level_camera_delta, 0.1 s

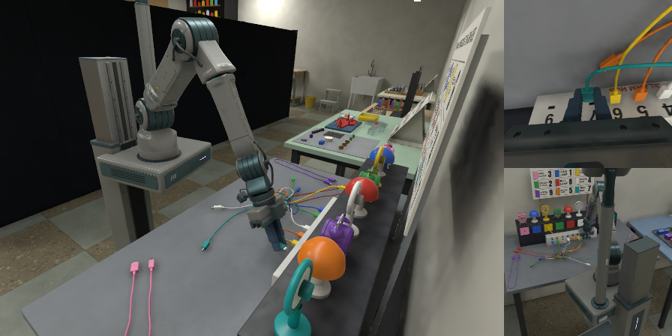R 95 478 551, 37 88 -31, 63 2 78, 17. Camera 526, 2 42 91, 100 -4 0

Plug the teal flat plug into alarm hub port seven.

R507506497500490499483
